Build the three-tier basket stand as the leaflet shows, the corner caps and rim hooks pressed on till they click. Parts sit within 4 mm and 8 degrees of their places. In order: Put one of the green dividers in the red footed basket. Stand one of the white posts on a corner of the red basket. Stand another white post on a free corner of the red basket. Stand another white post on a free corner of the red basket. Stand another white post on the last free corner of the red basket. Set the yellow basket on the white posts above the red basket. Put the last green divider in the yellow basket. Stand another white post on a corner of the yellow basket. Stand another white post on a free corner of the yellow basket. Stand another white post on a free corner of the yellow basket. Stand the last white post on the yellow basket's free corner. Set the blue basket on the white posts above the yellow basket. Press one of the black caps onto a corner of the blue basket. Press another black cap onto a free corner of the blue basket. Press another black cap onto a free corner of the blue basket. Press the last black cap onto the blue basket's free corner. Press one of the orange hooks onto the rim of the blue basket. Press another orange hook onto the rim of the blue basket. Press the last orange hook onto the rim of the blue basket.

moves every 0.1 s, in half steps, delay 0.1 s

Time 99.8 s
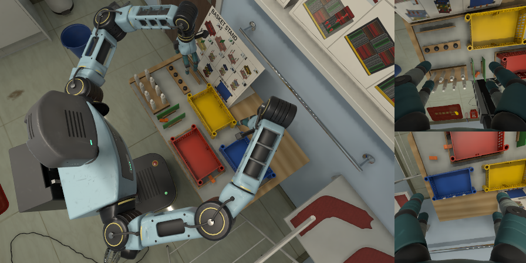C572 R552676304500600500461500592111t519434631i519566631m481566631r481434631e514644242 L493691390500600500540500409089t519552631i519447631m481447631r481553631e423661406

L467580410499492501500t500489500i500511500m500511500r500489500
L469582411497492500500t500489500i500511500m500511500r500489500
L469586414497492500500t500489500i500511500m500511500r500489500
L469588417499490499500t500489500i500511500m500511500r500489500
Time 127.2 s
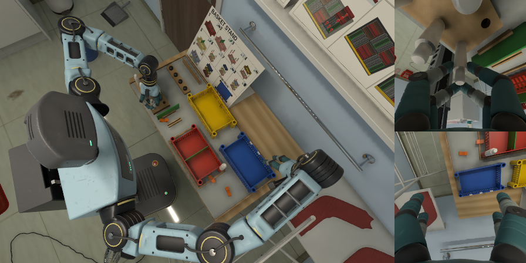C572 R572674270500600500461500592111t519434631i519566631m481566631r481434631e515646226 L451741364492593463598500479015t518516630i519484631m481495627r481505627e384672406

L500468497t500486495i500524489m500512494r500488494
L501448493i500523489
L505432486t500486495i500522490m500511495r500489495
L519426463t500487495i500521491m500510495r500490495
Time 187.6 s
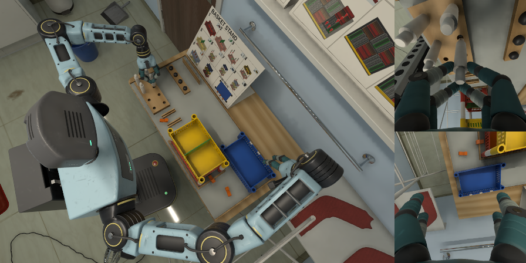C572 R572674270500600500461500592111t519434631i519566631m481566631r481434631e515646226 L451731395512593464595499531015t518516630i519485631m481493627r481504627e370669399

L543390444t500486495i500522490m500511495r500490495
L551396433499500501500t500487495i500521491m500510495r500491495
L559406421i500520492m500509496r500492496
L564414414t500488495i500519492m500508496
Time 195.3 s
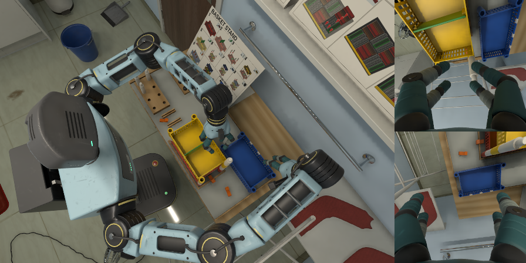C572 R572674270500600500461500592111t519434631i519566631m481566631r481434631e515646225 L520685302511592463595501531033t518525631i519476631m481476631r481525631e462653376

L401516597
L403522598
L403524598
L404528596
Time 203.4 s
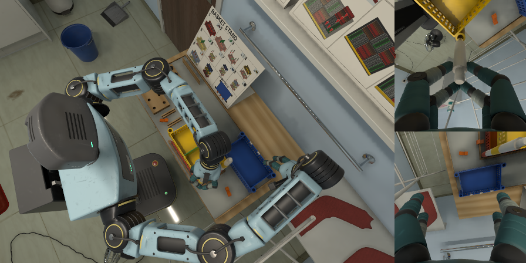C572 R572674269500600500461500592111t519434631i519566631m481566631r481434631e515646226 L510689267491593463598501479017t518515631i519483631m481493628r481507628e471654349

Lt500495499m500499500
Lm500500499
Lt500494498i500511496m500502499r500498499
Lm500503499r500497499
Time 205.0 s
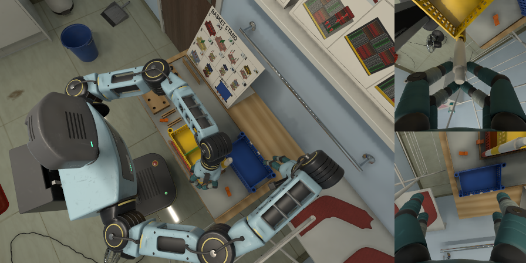C572 R572674269500600500461500592111t519434631i519566631m481566631r481434631e515646226 L510691268489593464598503478017t518516631i519483631m481492629r481508628e472654348

L496510501i500510497m500503499r500497499
L497510503t500493498i500512496m500504499r500496499
L496512501t500492497
L496510501
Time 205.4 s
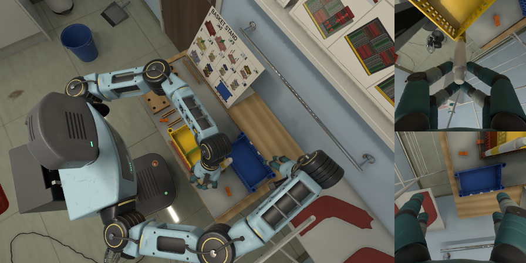C572 R572674269500600500461500592111t519434631i519566631m481566631r481434631e515646226 L510693268490593464598503478017t518515631i519483631m481493628r481507628e472655349

L496510501t500493498m500502499r500498499
L496510501t500494498i500510497
L496510501t500495498m500501499r500499499
L499510501i500509497
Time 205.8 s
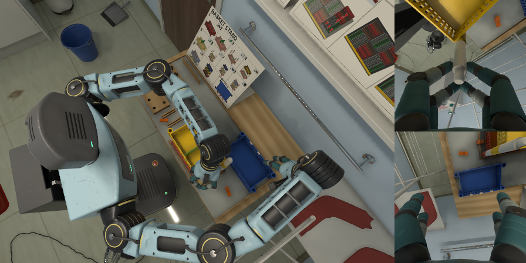C572 R572674269500600500461500592111t519434631i519566631m481566631r481434631e515646226 L510695268490593464598503478017t518515631i519483631m481493628r481507628e472656349

L499510501m500501500
Lt500494498i500511496m500502499r500498499
L496504501t500492497i500513495m500504498r500496498
Lm500505498
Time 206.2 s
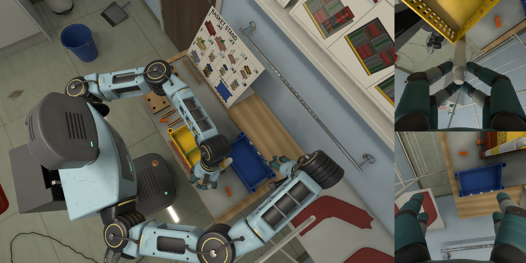C572 R572674269500600500461500592111t519434631i519566631m481566631r481434631e515646226 L510697268490593464598503478017t518515630i519483631m481493628r481507628e472657349

Li500513495r500495498
Lt500492497i500514495m500505498r500495498
Lt500494498i500511496m500504498r500496498
Lt500498499i500504499m500501499r500499499
Lt500501500i500499500m500499500r500501500
Lt500503500i500497500m500497500r500503500
Lt500505500i500495500m500495500r500505500
Lt500508500i500492500m500487502r500512502
Lt500506500i500495500m500487502r500513502
Li500498500m500489502r500511502
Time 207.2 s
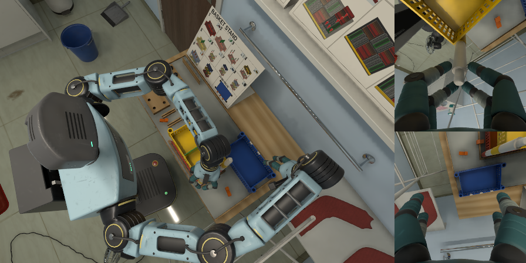C572 R572674269500600500461500592111t519434631i519566631m481566631r481434631e515646226 L510697268490593465598503478024t518520630i519479631m481490628r481510628e472657349

L496496501m500493502r500507502
L496484501m500496501
L496468501t500500501
L497450503r500501500
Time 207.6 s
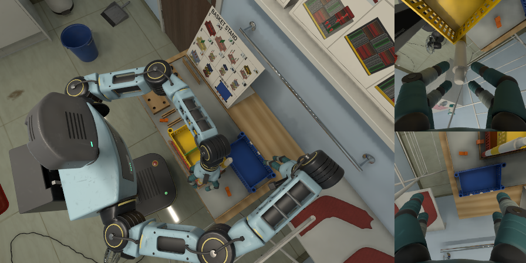C572 R572674269500600500461500592111t519434631i519566631m481566631r481434631e515646226 L510696268490593464598503478033t518524630i519476631m481477631r481522631e472657349

L493438510m500499500r500502500
L478442537500496500500m500499500
L464454569500494500500r500501500
L449472598500492500500
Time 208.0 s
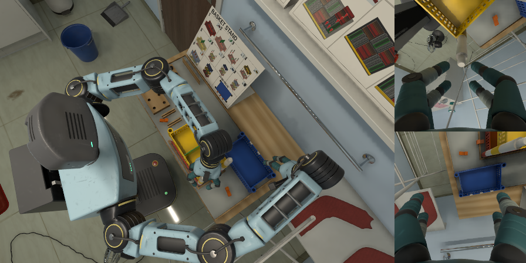C572 R572674269500600500461500592111t519434631i519566631m481566631r481434631e515646226 L509687270490593464598502479033t518524631i519476631m481476631r481524631e471652350

L441486616500492500500
L437498623501490501500
L434506623501490501500
L436512621501488501500
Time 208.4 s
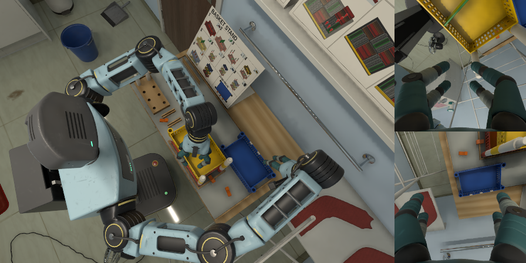C572 R572674270500600500461500592111t519434631i519566631m481566631r481434631e515646226 L500683289493593463599501485033t518524631i519476631m481476631r481524631e464652371

L436516621501488501500
L437522623503488503500
L437526623503488503500e398522588
L437530620503488503500e390526580
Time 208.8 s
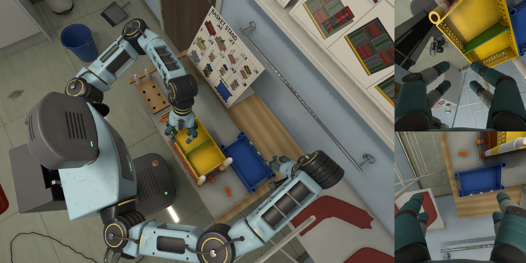C572 R572674269500600500461500592111t519434631i519566631m481566631r481434631e515646225 L489686311497593463600501493033t518524631i519476631m481476631r481524631e449656391

L438532618501486501500
L438536618501486501500
L440540617501486501500
L438542616503486503500
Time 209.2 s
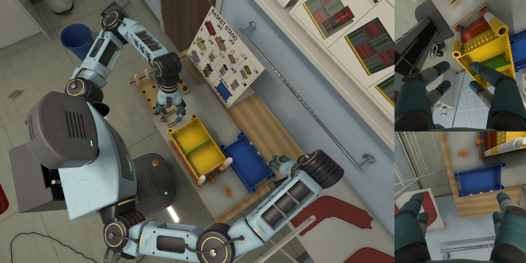C572 R572674269500600500461500592111t519434631i519566631m481566631r481434631e515646226 L479691332500593463600500502033t518524631i519476631m481476631r481524631e427662405

L440544614503486503500
L440548614501486501500
L441550613501486501500
L441552613501486501500
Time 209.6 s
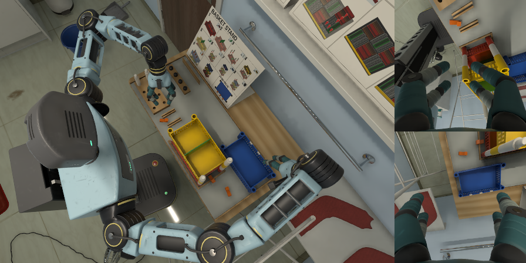C572 R572674270500600500461500592111t519434631i519566631m481566631r481434631e515646226 L469699353504593463599500511033t518524631i519476631m481476631r481524631e402667409

L443554611501486501500
L443558611501488501500
L444560610503488500500
L442562609503488500500e430502469
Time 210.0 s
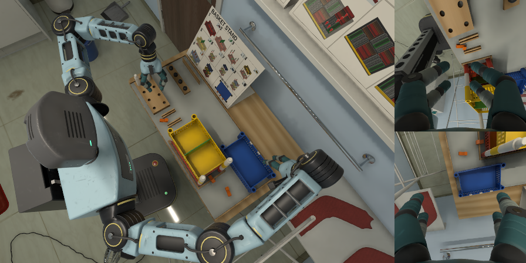C572 R572674270500600500461500592111t519434631i519566631m481566631r481434631e515646226 L459709374507593463598500519033t518524631i519476631m481476631r481524631e380669405

L444564607503488500500
L445568606500490500500
L447570601501490501500
L453564586501492501500
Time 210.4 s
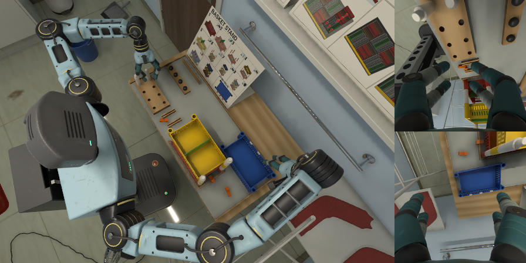C572 R572674270500600500461500592111t519434631i519566631m481566631r481434631e515646226 L450720393510592463596500526033t518524631i519476631m481476631r481524631e369669399

L463558567503494500500
L477560539
L486566517
L494558503
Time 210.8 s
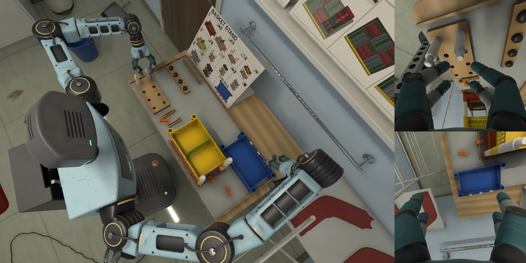C572 R572674270500600500461500592111t519434631i519566631m481566631r481434631e515646226 L443732407512592463595500530033t518524631i519476631m481476631r481524631e367668398

L499544499
L500524497
hold
hold
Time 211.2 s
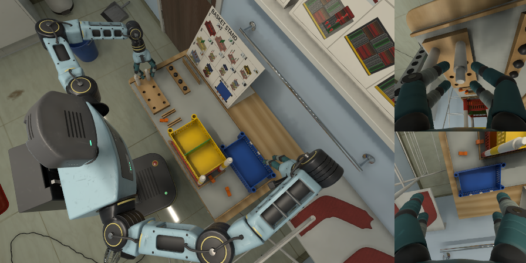C572 R572674270500600500461500592111t519434631i519566631m481566631r481434631e515646226 L443741407511593464595500530033t518524631i519476631m481476631r481524631e368669399

hold
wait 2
L500498497
L500498494
hold
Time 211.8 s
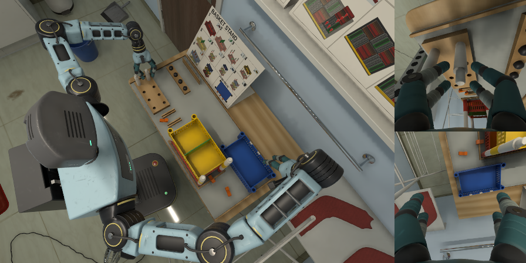C572 R572674270500600500461500592111t519434631i519566631m481566631r481434631e515646226 L443741407512593464595500530033t518524631i519476631m481476631r481524631e368668399

hold
hold
Lt500494499i500504500m500504500r500496500
Li500510500m500510500r500490500
Lt500494500i500505500m500505500r500493500
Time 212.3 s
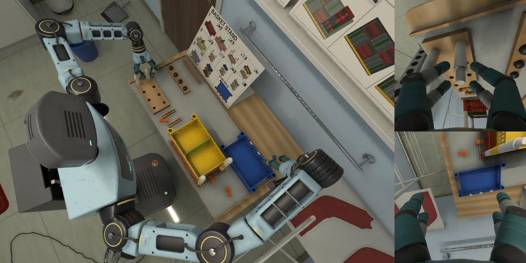C572 R572674270500600500461500592111t519434631i519566631m481566631r481434631e515646226 L443741407512593464595500530028t518522631i519477631m481477631r481523631e368668398

Lt500496500i500505500m500505500
Lt500496500i500503500m500504500r500497500
Lt500493497i500512496m500512496r500489496
Lt500485493i500525488m500524489r500476489
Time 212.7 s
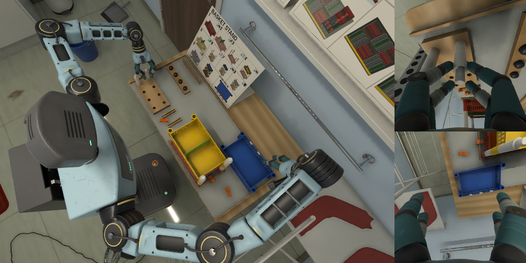C572 R572674270500600500461500592111t519434631i519566631m481566631r481434631e515646226 L443741407512593464595500530019t518517631i519482631m481484631r481516631e368668398

Lt500481491i500532483m500528484r500471484
L500496497t500484492i500528485m500518489r500481489
L500484497t500484494i500527487m500515492r500485492
L500468497t500485494i500525488m500513493r500486493e496506499
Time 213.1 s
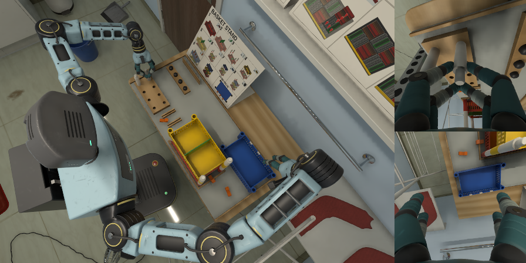C572 R572674270500600500461500592111t519434631i519566631m481566631r481434631e515646226 L443741407511593464595500530015t518515630i519484631m481495627r481505627e368668398

L503454494m500513494r500487494
L510444487500502500500t500486495i500524489m500512494r500488494
L526430467500506500500i500523489m500511494r500489494
L541418446500510500500t500487495i500522490m500510494
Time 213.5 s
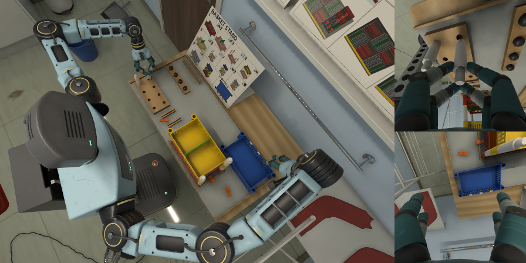C572 R572674270500600500461500592111t519434631i519566631m481566631r481434631e515646226 L444732406511593464595500530015t518516630i519484631m481494627r481505627e367669398

L555412431501514501500t500488495i500521491m500510495r500490495
L561412423501516501500t500488496i500520492m500509496r500491496
L564414420500518500500m500508496r500492496
L566418417500520500500t500489496i500519492
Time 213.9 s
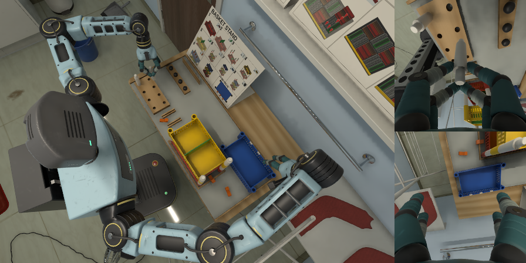C572 R572674270500600500461500592111t519434631i519566631m481566631r481434631e515646226 L454717394508593465598500521016t518516630i519484631m481494627r481506627e372669401

L566422414497522500500m500508496r500493496
L569426411499522499500t500490497i500518493m500507497r500493497
L571432410499522499500i500517493m500506497r500494497
L573436407500522500500e623482516
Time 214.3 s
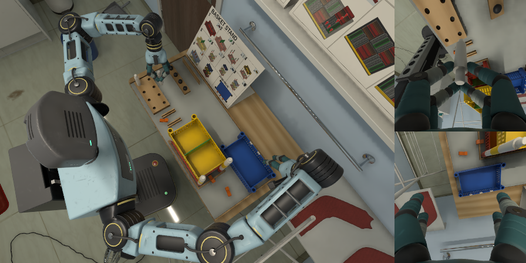C572 R572674270500600500461500592111t519434631i519566631m481566631r481434631e515646226 L466703379503593464600500508016t518516631i519484631m481494628r481506628e388669407

L575440405497520500500i500516493r500495497e630476506
L575446405497520500500t501491497i500515494m500505498r500495498
L576452404497520500500m500504498r500496498
L579460401499520499500t500492497i500514494
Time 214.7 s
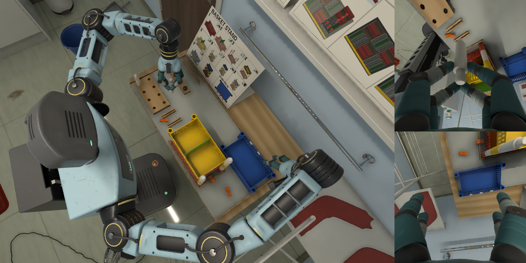C572 R572674270500600500461500592111t519434631i519566631m481566631r481434631e515646226 L480692362497593464600501495016t519516631i519484631m481494628r481506628e410665409

L580466400499518499500
L580476400497516497500
L573488407497514497500
L564498420497510497500t500491497i500515494
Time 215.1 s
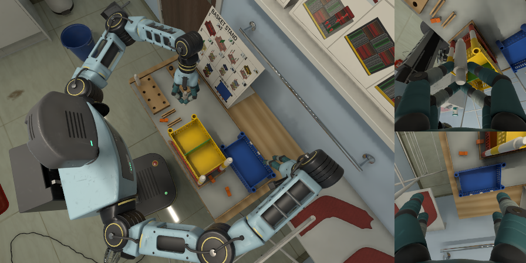C572 R572674270500600500461500592111t519434631i519566631m481566631r481434631e515646225 L494687345493593464599501483016t518517631i519484631m481494628r481506628e434661403

L544512445499506499500
L525522468
L508520489
L500510497
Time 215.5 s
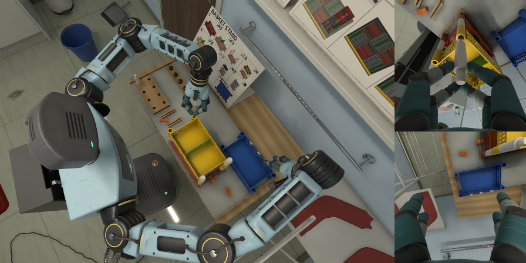C572 R572674269500600500461500592111t519434631i519566631m481566631r481434631e515646225 L502689335491593464598501479016t518517631i519484631m481494628r481506628e446661395

hold
L497500500499500499500
hold
hold
L497500500
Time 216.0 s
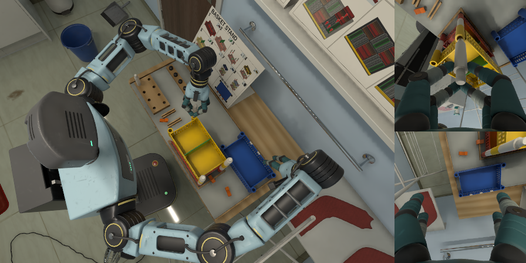C572 R572674269500600500461500592111t519434631i519566631m481566631r481434631e515646225 L502690335492593463598501479016t518517631i519484631m481494628r481506628e446661395

L494502500500500497500
L493504502
L494508500
L496510501
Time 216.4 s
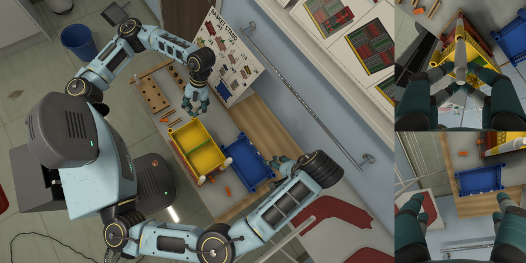C572 R572674269500600500461500592111t519434631i519566631m481566631r481434631e515646225 L502690335493593463598499479016t518517631i519484631m481494628r481506628e445662396

L497512500
L499512501
L497512500
L497512500
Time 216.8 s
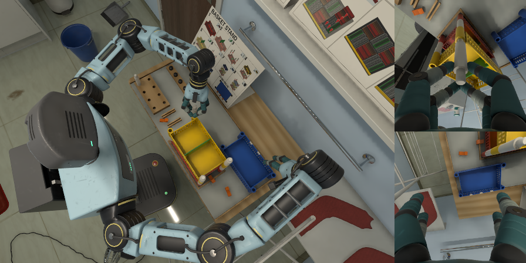C572 R572674269500600500461500592111t519434631i519566631m481566631r481434631e515646225 L502692335493593463598499479016t518517631i519484631m481494628r481506628e445663396

L497512500
L497512500
L497512500
L497512500
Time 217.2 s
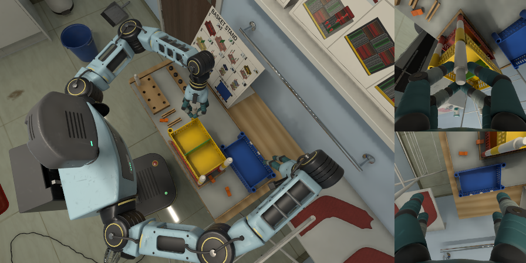C572 R572674269500600500461500592111t519434631i519566631m481566631r481434631e515646225 L502695335493593463598499479016t518517631i519484631m481494628r481506628e444664397

L497512500
hold
hold
hold
L499502499t500495498i500508497m500503499r500497499
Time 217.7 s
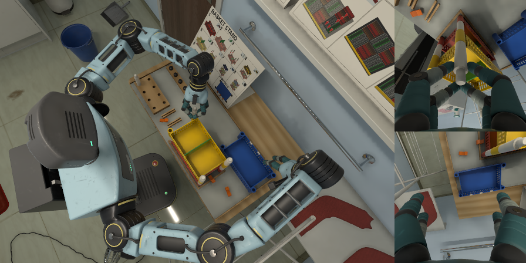C572 R572674269500600500461500592111t519434631i519566631m481566631r481434631e515646225 L502697335493593463598499479016t518517631i519485631m481494628r481506628e444665397

Lt500499500i500501500m500501500r500499500
Lt500502500i500498500m500498500r500502500
Lt500504500i500496500m500496500r500504500
Lt500508500i500493500m500489501r500511501
Lt500507500i500493500m500487502r500513502
Lt500503500i500495500m500488502r500512502
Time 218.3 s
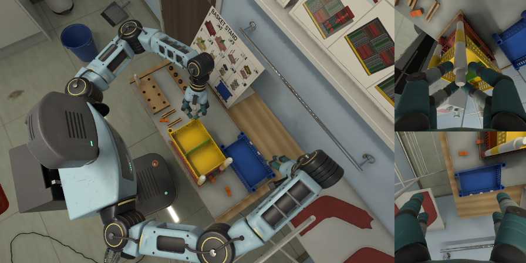C572 R572674269500600500461500592111t519434631i519566631m481566631r481434631e515646226 L502697335493593463598500479025t518521631i519480631m481489628r481510628e444665397

Li500498500m500492502r500508502
L497492500r500505501
L497478500m500497501r500503501e504486496
L497460500e503474494
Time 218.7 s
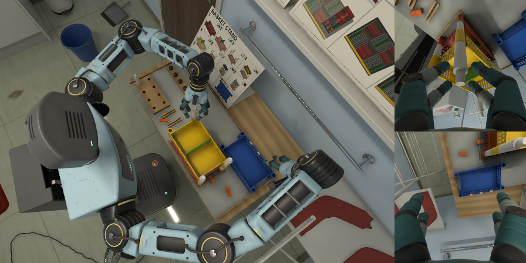C572 R572674269500600500461500592111t519434631i519566631m481566631r481434631e515646225 L502697335493593463598499479032t518524631i519476631m481478630r481522630e444665397

L496444501e506470491
L483438512500498500500m500499500r500501500
L461444532500494500500m500499500r500501500
L434462553501490501500
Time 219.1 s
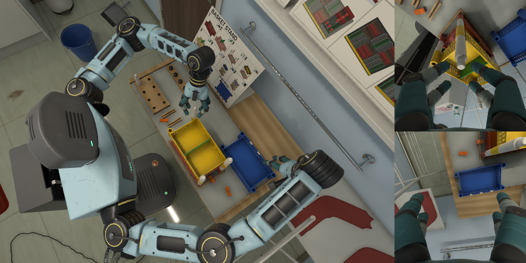C572 R572674269500600500461500592111t519434631i519566631m481566631r481434631e515646226 L501688336493593463598499480032t518524631i519476631m481476631r481523631e444660396

L414482572501488501500
L401502582501486501500
L400518587501484501500
L401530585501482501500
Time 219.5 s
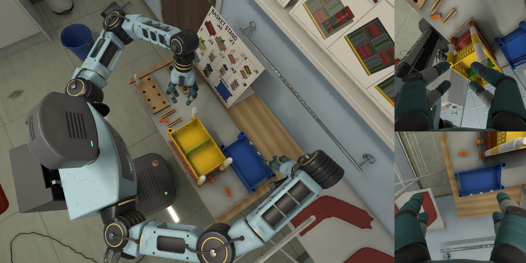C572 R572674269500600500461500592111t519434631i519566631m481566631r481434631e515646226 L488684347496593463599499487032t518524631i519476631m481476631r481524631e429661404

L404538582501482501500
L404546579500480503500
L405554578500480503500
L408560578500480503500
